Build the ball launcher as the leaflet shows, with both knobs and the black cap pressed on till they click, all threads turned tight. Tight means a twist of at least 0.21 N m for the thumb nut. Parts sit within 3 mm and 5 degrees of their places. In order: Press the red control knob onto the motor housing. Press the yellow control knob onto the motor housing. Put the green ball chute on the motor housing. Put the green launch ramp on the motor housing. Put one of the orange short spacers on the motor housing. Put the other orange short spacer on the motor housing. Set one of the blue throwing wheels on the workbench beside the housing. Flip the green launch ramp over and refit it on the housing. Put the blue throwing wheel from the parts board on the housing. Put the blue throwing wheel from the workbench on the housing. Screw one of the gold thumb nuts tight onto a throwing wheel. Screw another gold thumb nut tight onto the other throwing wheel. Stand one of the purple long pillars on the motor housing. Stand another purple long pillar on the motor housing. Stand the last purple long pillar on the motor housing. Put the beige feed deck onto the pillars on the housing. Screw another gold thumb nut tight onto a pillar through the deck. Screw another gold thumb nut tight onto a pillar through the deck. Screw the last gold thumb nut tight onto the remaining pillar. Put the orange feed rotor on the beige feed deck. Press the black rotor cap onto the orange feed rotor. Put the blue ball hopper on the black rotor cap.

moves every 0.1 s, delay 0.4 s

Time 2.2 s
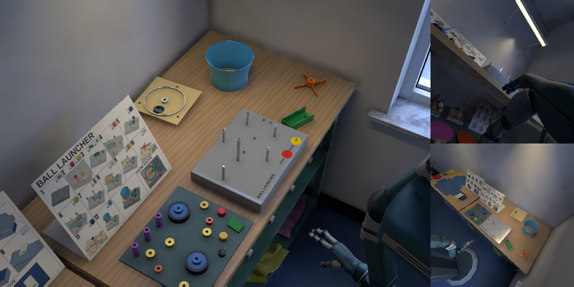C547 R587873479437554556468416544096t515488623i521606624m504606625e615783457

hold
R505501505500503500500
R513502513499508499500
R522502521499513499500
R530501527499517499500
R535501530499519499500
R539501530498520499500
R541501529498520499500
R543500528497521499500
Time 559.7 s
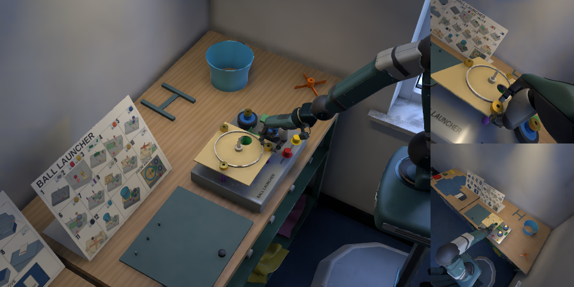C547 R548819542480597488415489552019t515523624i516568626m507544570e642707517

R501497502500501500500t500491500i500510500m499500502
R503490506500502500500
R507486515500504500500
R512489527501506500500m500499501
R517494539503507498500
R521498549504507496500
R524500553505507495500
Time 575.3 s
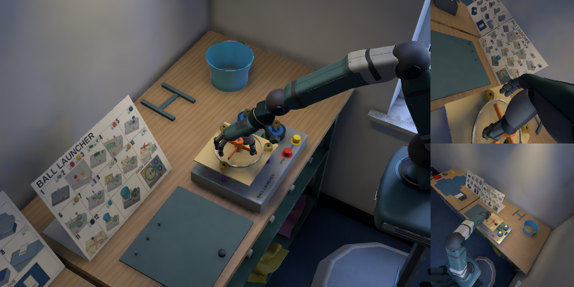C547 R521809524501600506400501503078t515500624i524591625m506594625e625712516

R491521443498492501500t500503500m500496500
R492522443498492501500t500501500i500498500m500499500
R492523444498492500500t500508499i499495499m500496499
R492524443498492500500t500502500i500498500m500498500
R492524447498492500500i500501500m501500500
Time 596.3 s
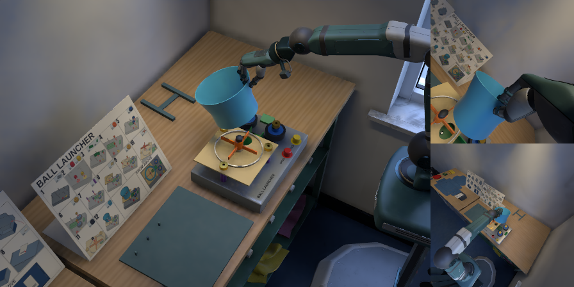C547 R530770559486599505408485536000t515538624i523551626m507553626e646706517

R500508487500497500500
R500507494
R500505498
hold
hold
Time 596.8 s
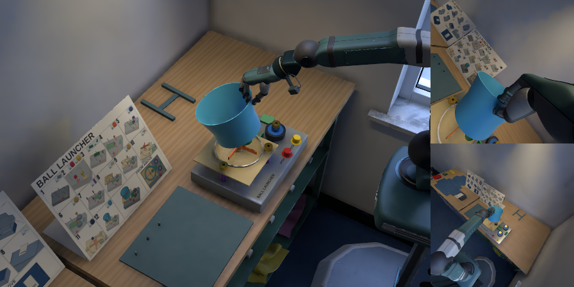C547 R531771541486599504404486524000t516538624i523551626m506553625e651706514

hold
hold
hold
hold
R500500500
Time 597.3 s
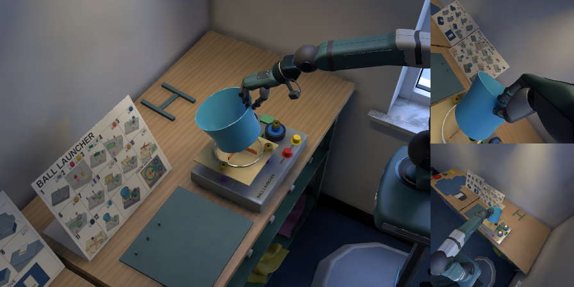C547 R531773539486599504404486523000t516538624i523551626m507553625e650706514

R499501500500501501500
R498501500
R497501501t503515495
hold
R499501500500500500500
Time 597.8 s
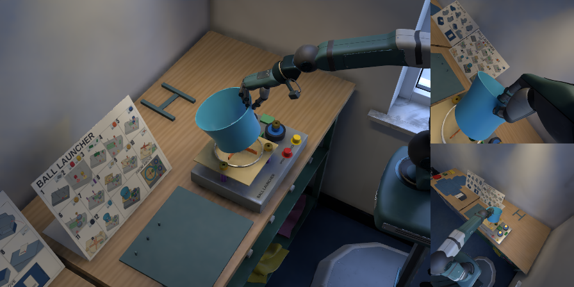C547 R531773539486599504404486523000t516538624i523551626m507553625e650706514

hold
hold
R500499500
hold
hold
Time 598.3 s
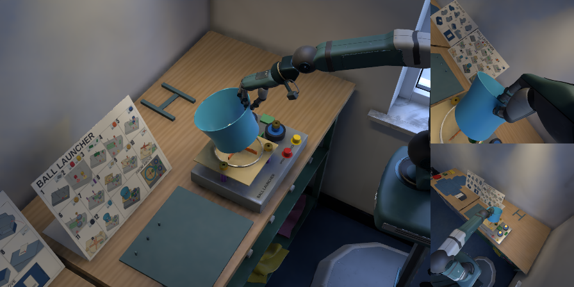C547 R530774539486599503404486524000t516538624i523551626m507553625e649706514

R500502501
R501504501
R501507501
R501508500
R501509500
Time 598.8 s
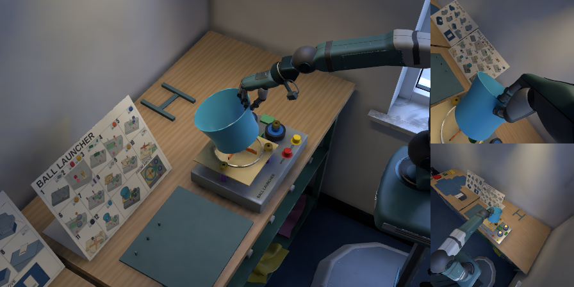C547 R530774539486599503404486524000t516538624i523551626m507553625e649706514

R502509500
R502509500
R502509500
R501509500500500501500
R502509500500500502500
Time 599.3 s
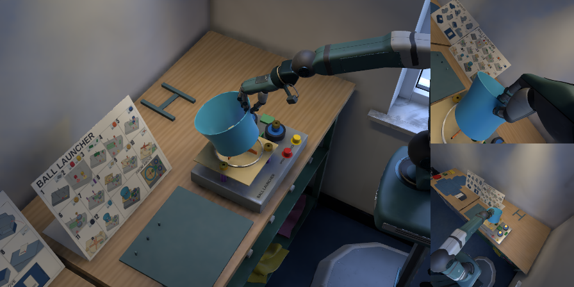C547 R530778540486599503404486524000t516538624i523551626m507553625e649706515

R504508499501500503500
R506509499
R506509499501500502500
R507510499500500502500
R507511499500500502500
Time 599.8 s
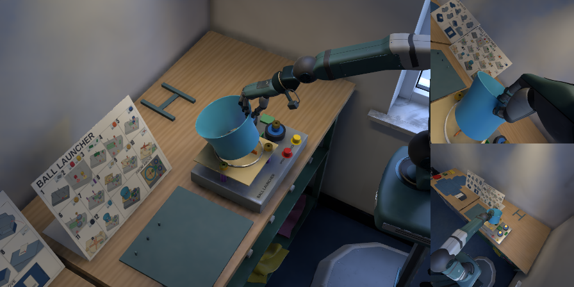C547 R531782539485599504404484524000t515538624i523551626m506552625e648706515

R506511499500500502500
R506511500501500502500
R506511500501500502500
R506511500500500502500
R505511500500500502500
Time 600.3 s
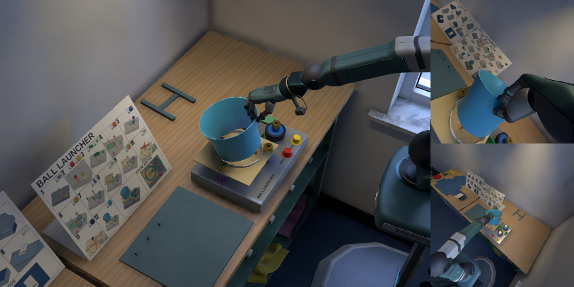C547 R535786539481598505405480524000t515537624i523550626m506552625e652706514

R505511500500500502500
R505511500501500502500
R505511500501500502500
R506511500500500502500
R505511500500501502500i499493497m499495498
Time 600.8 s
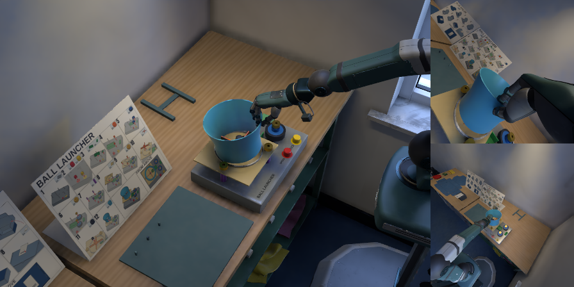C547 R539790538477597506406476524000t515537624i523550625m506552624e655705513

R505511500500500502500
R505509500501500502500
R504507500
R503505500
R502502500
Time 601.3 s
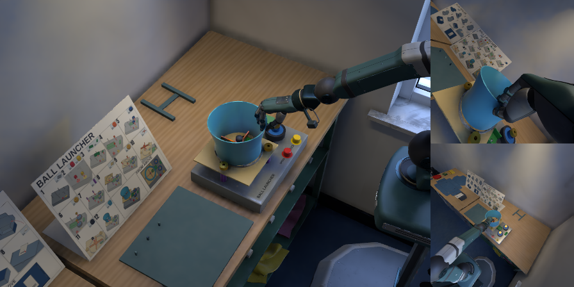C547 R542794538473596506407473524000t516537624i524549625m506551625e657705513

hold
R501500500
hold
hold
hold
R500501500t502512496i498494498m500497498
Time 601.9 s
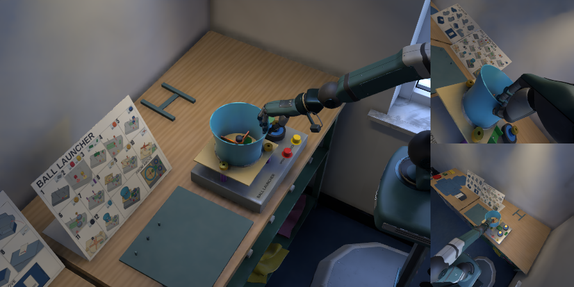C547 R544796537472596507407471524000t516537624i525550625m506552625e658705512

Rt501504499i499498500m500499500
Rt500499500i500501500m500501500
Rt500497500i501505501m500503500
Rt500495500i500504500m500505500
Rt500484500i501522499m500516500
Rt500486500i500525497m500515500
Rt500493500i500518498
Ri499506500
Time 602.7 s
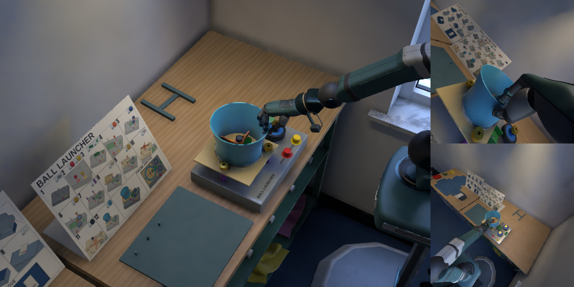C547 R544796537472596507407471524003t516535624i524551626m506554625e658705512

Ri499498501
R500499500
R501496500i500498500
R503491499
R506484499
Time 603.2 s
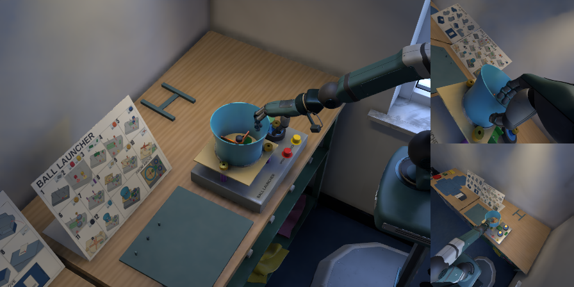C547 R544796537472596507407471524034t516523625i524573625m506570625e658705512

R508478498
R508470498499500497500
R507464498498500494500
R505463499498500494500
R504468499499500496500
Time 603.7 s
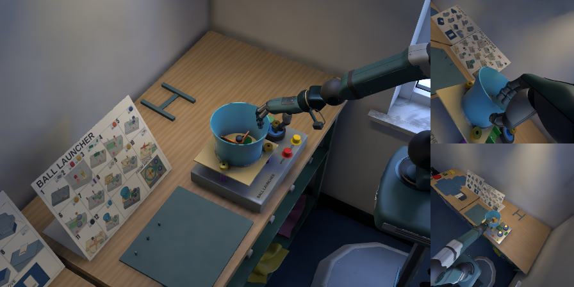C547 R546792537472596507407471524032t516523625i524570625m506570625e661705511

R502474500
R500481500500500499500
R500487500
R500492500
R500496500
